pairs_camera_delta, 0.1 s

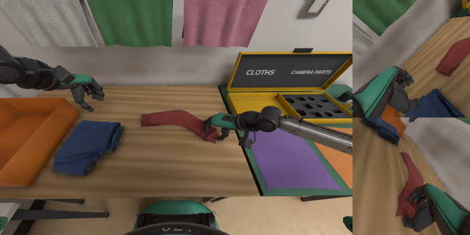R 162 74 522, -7 61 79, -77 -54 34, 44, tips 15 17 124, 21 76 125, 4 76 125, -12 77 121, -27 79 109. L -293 -53 425, 0 64 77, -17 76 -63, 42, tips 15 -18 124, 21 -75 125, 4 -75 125, -12 -76 122, -28 -78 109. Base. Head 0 41. Camera 464, 0 -64 -77

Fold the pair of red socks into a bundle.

R: position x=+0 y=+2 z=+2 grip=+1 thumb thumb_x=+0 thumb_y=+0 thumb_z=+1 index index_x=+0 index_y=+0 index_z=+0 middle middle_x=+0 middle_y=+0 middle_z=+0 ring ring_x=+0 ring_y=+0 ring_z=+0 little little_x=+0 little_y=+0 little_z=+0 | L: position x=+0 y=+0 z=+0 grip=+1 thumb thumb_x=+0 thumb_y=+1 thumb_z=+0 index index_x=+0 index_y=-1 index_z=+1 middle middle_x=+0 middle_y=+0 middle_z=+0 ring ring_x=+0 ring_y=+0 ring_z=+1 little little_x=+0 little_y=+0 little_z=+0 | base forward=+0 left=+0 turn_left=+0.0
